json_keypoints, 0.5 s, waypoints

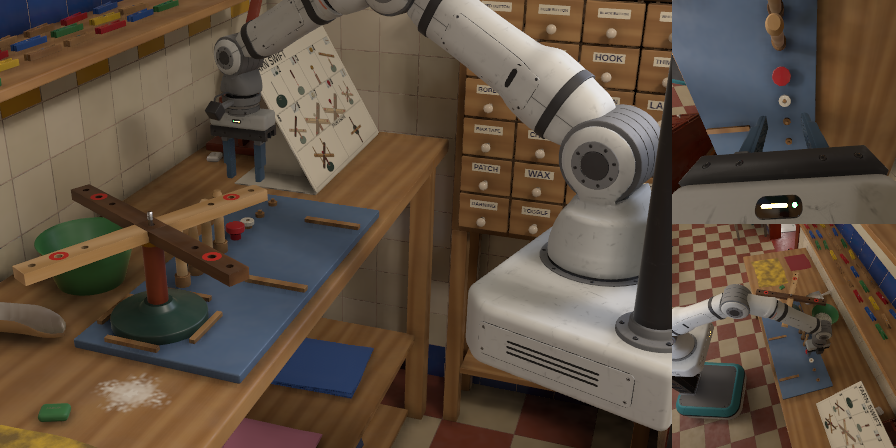R 744 14 928, 0 0 -100, 96 29 0, 48. Base. Camera -372 1139 1539, 57 -71 -41, -78 -62 -1
{"arm": {"points": [744.7, 13.4, 1047.7, 711.9, 3.7, 927.8, 776.4, 23.5, 927.5]}, "base": [0.0, 0.0, 0.000]}

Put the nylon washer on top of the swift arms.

{"arm": {"points": [745.3, 14.5, 956.7, 712.9, 4.7, 836.7, 777.5, 24.7, 836.7]}, "base": [0.2, 0.0, 0.000]}
